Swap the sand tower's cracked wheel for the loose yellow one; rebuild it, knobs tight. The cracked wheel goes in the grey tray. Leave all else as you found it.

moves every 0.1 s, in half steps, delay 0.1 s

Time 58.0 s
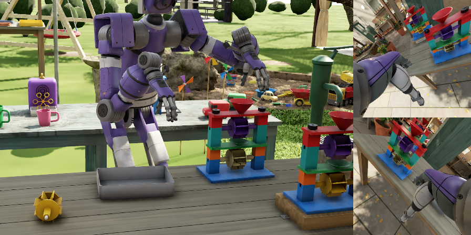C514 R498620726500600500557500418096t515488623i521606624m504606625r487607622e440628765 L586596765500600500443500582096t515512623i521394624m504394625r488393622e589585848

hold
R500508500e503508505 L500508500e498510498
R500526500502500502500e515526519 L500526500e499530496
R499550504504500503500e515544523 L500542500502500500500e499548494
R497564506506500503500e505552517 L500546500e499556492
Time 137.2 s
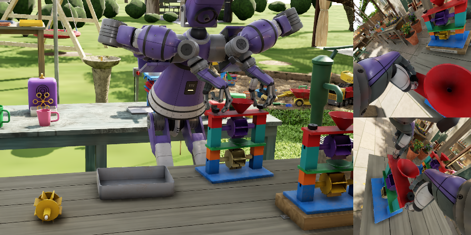C514 R542600681500600500592500460041t515519625i524575626m506575626r490541566e449541711 L584599697500600500406500533019t515471624i523438625m506436625r489457556e615529753

R500500500500544500500t500499500 L502500500500546500500
R502500500500560500500i500502500m500501500r500500501e518468503 L502500500500562500500
R502498500500572500500 L502500500500572500500t500486496i500506498m500508496
R502498500500582500500e542484488 L502500500500582500500t500484495i500507498m500509496e558510554
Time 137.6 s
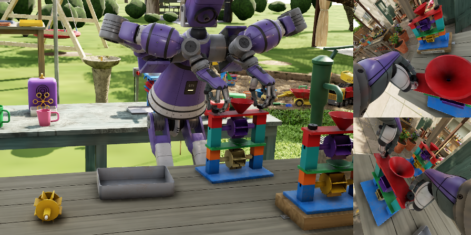C514 R542600681500600500572500431038t515521624i524574625m506574625r490540566e452535711 L584599697500600500423500564019t515472624i523438625m506436625r489457556e623530760

R502500500500590500500 L502500500500588500500t501482495
R502502500500592500500 L502500500500592500500t501480494i498508498m500510496
R502500500500594500500t500503500i500499500m500498500 L502500500500592502500i498507498e556530559
R502500500500588500500t500505500i500496500m500496500 L502500500500586502500t501481494
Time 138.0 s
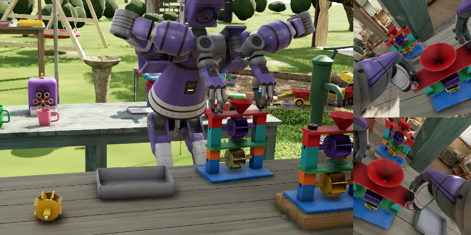C514 R542600681500600500518500402038t515520624i524574625m506574625r490540566e466533708 L584599697500600501475500597019t515471624i524439625m506437625r489457556e635535771

R500500500500580500500t500505500 L502500498498582502500
R500502500502568500500t500504500i500497500m500496500 L502500498498570500500
R502502500502556500500t500504500i500496500m500496500e555496498 L502500498500556500500e512516514
R502500500500540502500t500504500m500496500 L502500498500540502500
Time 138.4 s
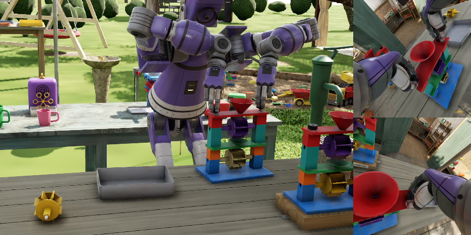C514 R542600681501600500465500406029t515526624i524570625m506569625r490540566e479532707 L584599697501600500529500596019t515471624i524438625m506437625r489457556e640540777

R500500500500526502500t500499500i500497501m500496501 L502500498500526502500
R500500500i500497501m500496501
Ri500496500m500496500 Lt501484496i499507498m499509496
R500500500500500500500i500493500m500494500 L500500500500500500500t501486496i499505498m500508496
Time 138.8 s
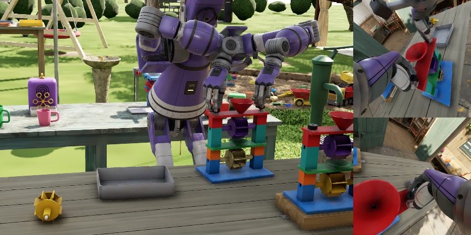C514 R542600681500600500450500413024t515525624i524566626m506564626r490540566e482531707 L584599697500600500544500590019t515471624i524438625m506437625r489457556e640541778

Ri500494500m500499500 Lt501487497m500507497
R500500500500498500500t501506499i500497499m500498499
R502498500500492500500t501514497i499495497m500494497r500500497
R502496500500484500500t502521494i498491496m500490495
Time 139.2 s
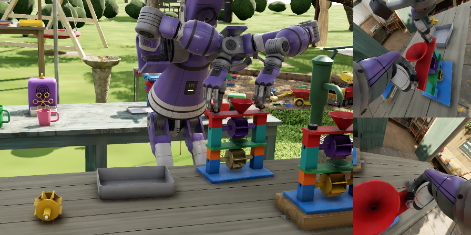C514 R542600681500600500451500413021t515526624i524563626m506562626r490540566e482531707 L584599697500600500544500590019t515472624i524439625m506437624r489457556e640541778

R500496500500468500500t502521493i498489496r500500497
R500496500500454500500t502520494i498487496m500489495r500500497
R500496500500438498500r500500497e443500505
R500496500500426498500r500500497
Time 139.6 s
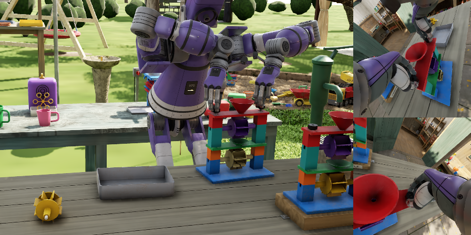C514 R542600681499600500475500403019t515528624i524563625m506561625r490541562e474532707 L584599697500600500544500590019t515472624i524439625m506437624r489457556e640541778

R500498502500416500500i498488496m499490496r500500497
R500502502500410500500e417522511
R500502500500408500500r500501497
R498500502500408500500 L500500500500498500500
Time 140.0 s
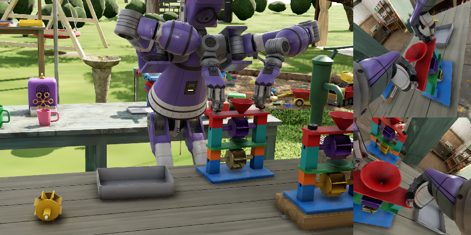C514 R542600681500600500534500406018t515528624i524563625m506561625r490541558e458535709 L584599697500600500544500590019t515472624i524438625m506437624r489457556e640541778

R498500500500412500500e446526512
R500500500500418500500t501520494r500501499
R500500500500430498500
R500500500500442498500
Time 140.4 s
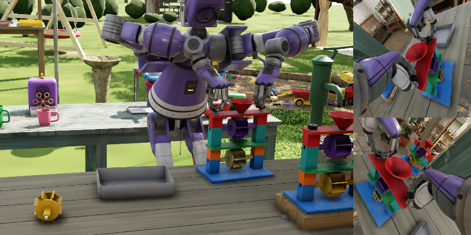C514 R542600681500600500581500442018t515528624i524562625m506561625r490542556e449541711 L584599697500600500543500590019t515472624i524438625m506437624r489457556e640541778

R500500500500458500500
R500500500500474500500
R500498500500488500500t501517495i498490497m500492497r500501500
R498496500t500514496i498492497m500494497
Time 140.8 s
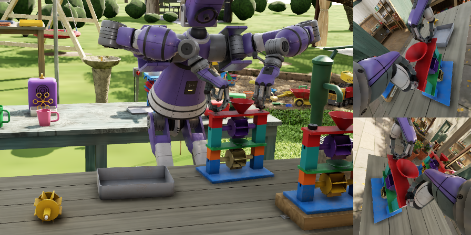C514 R542600681501600500594499465018t515528624i524562625m506561625r490542556e448544710 L584599697500600500543500590019t515472624i524438625m506437624r489457556e640541778

hold
hold
Ri499491498m500493498 Lt502486496i500504499
hold
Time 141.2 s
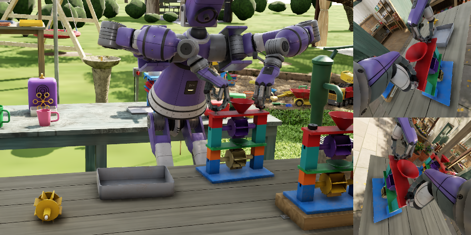C514 R542599681501600500594499466019t515528624i523563625m506561625r490543556e448544710 L584599697500600500543500590019t515472624i524438625m506437624r489457556e640541778

hold
hold
R500488500 L500486500500498500500
R498474498500502502500e503480505 L501470504500496500500
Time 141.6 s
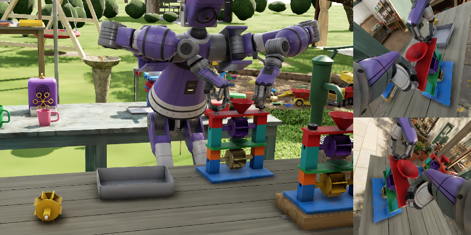C514 R542599681500600500594499466019t514528624i524563626m506562626r490543556e448544710 L584599697500600500543500590019t516472624i524438625m506437624r489457556e640540778

R488462484500508500500 L513460518500490498500
R479462468500516500500 L524466538500484498500
R468478448500522500500 L532486552500478498500
R463502440500524500500 L537516558500474500500t501486496i499505499m499508497e529524561
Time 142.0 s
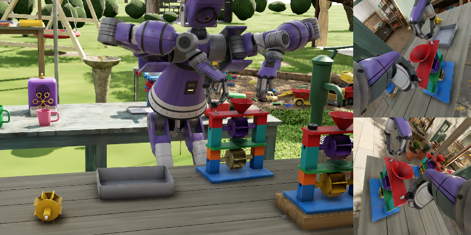C514 R539592676500600500591500459019t514528624i524563626m506562626r490543556e447541712 L587592702501600499535500594019t516471624i524438625m506437624r489457556e643539786

R460538435500526500500 L538554555500470498500t501487496m499507497e528542551
R461562437500528500500 L535584550500468498500t501485495i499506498m500508496e524550540
R464584444500530500500t502515496m499492497 L523604536500468498500t501487496i499505498m500507497e516546517
R467592450500530500500 L514614525500466498500e507542493
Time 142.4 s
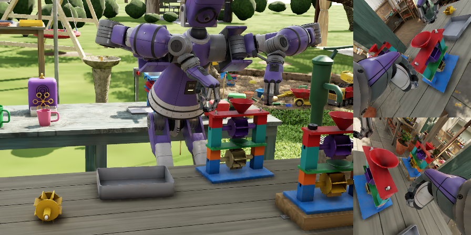C514 R531600663500600500582500442019t514528624i524563626m506562626r490543556e445545711 L594604713502600499514500599019t516471624i524438625m506437624r489457556e648548794

R474600458500532500500t502517495i498490497m500491496 L508618511500464498500e501544470
R479600464500530500500t502520494i498489496m500491496 L503614505498466498500t501486496m500508497e495548455
R481604469498532500500t502521494i498488496m500490496e519534485 L502618500498464498500t501484496i499506499m500509497e488554446
R482604471498532502500 L500614500498466498500t501482494i498507498m500510496
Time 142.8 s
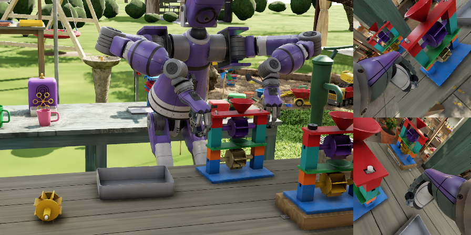C514 R526621655500600501567500426019t515528624i524562626m506561625r490543556e448552709 L596628716503600500490500599019t516471624i524438625m506437624r489457556e647558786

R484604473498532500500i498489496 L498606498498468498500t501484495m500509496
R484604475500530500500 L498592500498472498500t501482495m500510496
R487594482500526500500 L498568500498478498500t501484496i499507498m500509497e481542465
R492576487498522500500 L500546500498486498500t500486496i499506498m500508497
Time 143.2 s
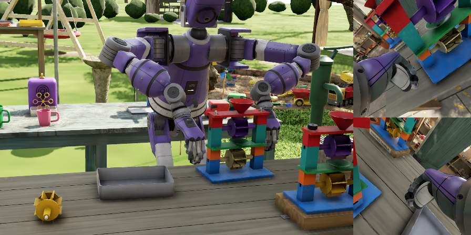C514 R522642649500600501549501413018t515528624i524562625m506561625r490543556e453563706 L596649716505600500468501595019t516471624i524438625m506437624r489457556e643569777

R495558493498518500500 L500530498500492500500t500487496i500505498
R497542495500512500500t501518494i499491497m500492496 L502520500500494500500
R500524498500508500500t501514496i499492498m500494497 L500508500t501487496
R500516500
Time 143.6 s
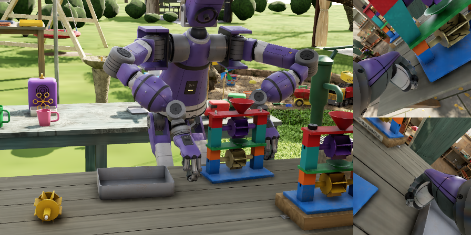C514 R521653648500600500539500408019t515528624i524562625m506561625r490543556e455569705 L596655716505600500462502593019t515471624i524438625m506436625r489457556e642572775

R500508500t501515496
L500500500
hold
hold
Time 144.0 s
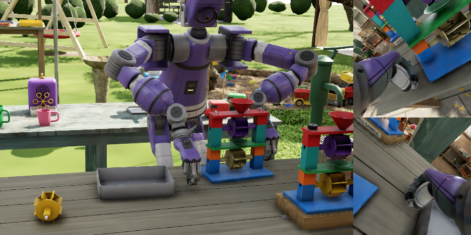C514 R521655648500600500538500408019t515528624i524563626m507561625r490543556e456570705 L596655716505600500463502593019t515471624i525438625m506436625r489457556e642572775

R500500500500502500500
hold
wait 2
R498510500502500500500 L502512500500500502500
R496522497504500501500e509502497 L504524501
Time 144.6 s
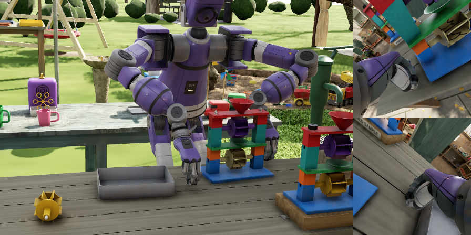C514 R521655648500600501537500407019t515528624i524563626m507561625r490543556e456570705 L596655716505600500463502593019t515471624i525438625m506436625r489457556e642573775

R496524497 L504528501502500502500
R498518500t501511497i499494498m499495498 L500522500t502490498i499503500m499506498
R498510500t500504499i500498499m500498499 Lt500497499i500501500m500502499
Rt500499500i500501500m500501500 L500504502t500501500i500499500m500499500
